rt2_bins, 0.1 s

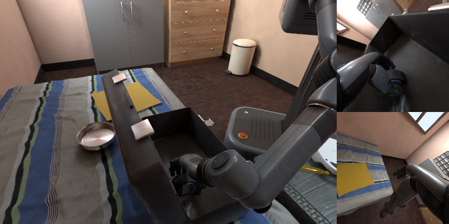R 606 3 482, 0 0 -100, 100 0 0, 96, tips 17 -13 122, 29 106 124, 6 107 125, -18 107 121. L 298 626 45, 20 7 -98, -72 69 -10, 58, tips 17 -10 124, 27 -84 125, 6 -85 124, -16 -85 121. Camera 218 972 543, 32 -76 -57, -92 -39 0

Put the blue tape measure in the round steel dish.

0 128 128 128 128 128 128 0 128 128 128 128 128 128 128 128 128 128 128 128 128 128 128 128 129 128 99 128 128 128 128 128 128 128 128 128 128 128 128
